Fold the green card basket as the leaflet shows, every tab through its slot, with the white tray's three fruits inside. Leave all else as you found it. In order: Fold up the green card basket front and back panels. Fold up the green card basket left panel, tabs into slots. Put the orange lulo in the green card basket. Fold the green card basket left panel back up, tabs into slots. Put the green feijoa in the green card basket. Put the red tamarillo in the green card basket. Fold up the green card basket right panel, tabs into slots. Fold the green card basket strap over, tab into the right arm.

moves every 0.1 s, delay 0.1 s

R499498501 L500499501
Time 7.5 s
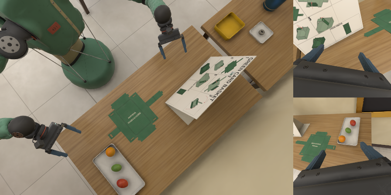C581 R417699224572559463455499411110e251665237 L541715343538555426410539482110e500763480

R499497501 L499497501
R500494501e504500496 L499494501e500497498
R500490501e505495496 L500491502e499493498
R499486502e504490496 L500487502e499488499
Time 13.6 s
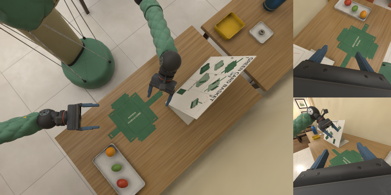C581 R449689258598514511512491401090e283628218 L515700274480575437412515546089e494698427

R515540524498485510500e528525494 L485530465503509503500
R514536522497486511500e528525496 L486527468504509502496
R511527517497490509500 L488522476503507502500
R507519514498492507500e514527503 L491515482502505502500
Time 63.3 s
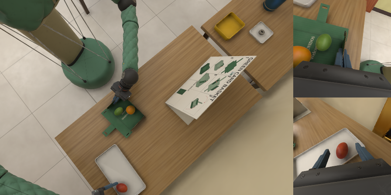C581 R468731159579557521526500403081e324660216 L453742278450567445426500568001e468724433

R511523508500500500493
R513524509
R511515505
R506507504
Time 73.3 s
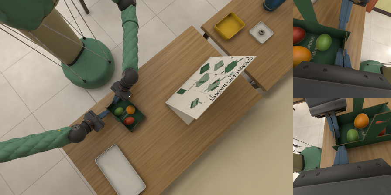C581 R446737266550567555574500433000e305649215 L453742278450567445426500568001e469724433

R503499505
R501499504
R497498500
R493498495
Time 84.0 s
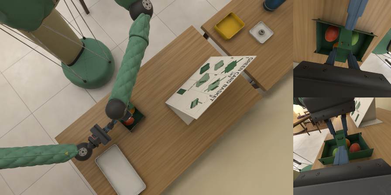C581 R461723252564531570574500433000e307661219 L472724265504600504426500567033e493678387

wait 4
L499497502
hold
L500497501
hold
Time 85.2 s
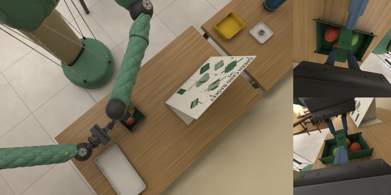C581 R458723251563534570574501432014e303657218 L472724265504600504426500567033e493678387

R478490493495499504523 L500468502499500500525e501492493
R478491492495499505500 L501465507498500501500e508486499
R479491492495500505516 L503471513497500503505e517478508
R480491492495500504500 L505478520493500507500e518490523
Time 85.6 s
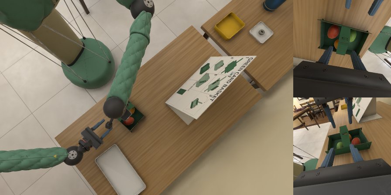C581 R449719247560543567574501433057e297647217 L473712267503600502426501567063e498672390

R480491492495500504516 L505486526490500510506
R478491492495500505500 L506491531488500512500
R480491493496500504500 L506493531488500512506
R487494496 L507493532487500512500
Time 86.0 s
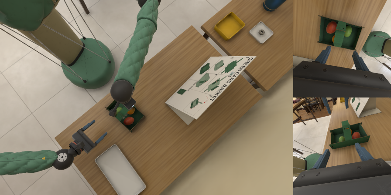C581 R440716243558552563574500433080e290638217 L475706278488598487426500567075e504678410

R495497499499500501500 L506493532487500511505
L507493532488500511500
L507493530489501511500
L504495519493501507500
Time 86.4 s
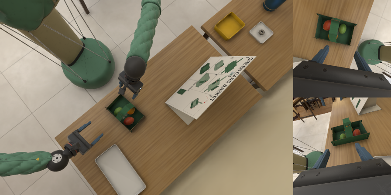C581 R437715242557553562574500432080e289637217 L478704291472591469426501567080e504686433

R500498501
hold
L499499500
hold
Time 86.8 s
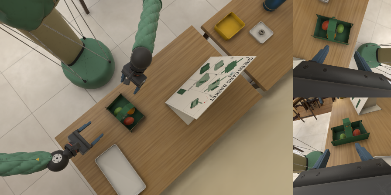C581 R438715241557553563574500432080e289638217 L479703294469588465426500567080e504687435

hold
L500499503
R500497502
hold
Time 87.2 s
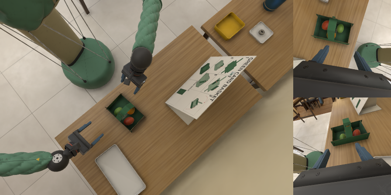C581 R438715242557553563574500432080e289637217 L479703295469588465426500567080e504687436

hold
hold
hold
hold
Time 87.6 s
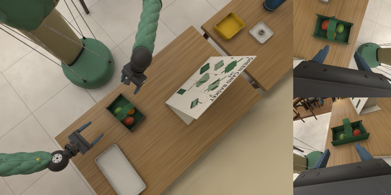C581 R438715242557553563574500432080e289637217 L479703294469588465426500567080e504687436

hold
hold
hold
hold
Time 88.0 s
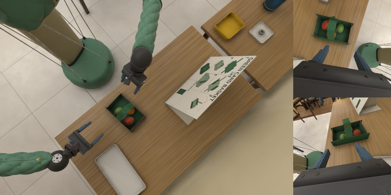C581 R438715242557553563574500432080e289637217 L479703294469588465426500567080e504687436

done
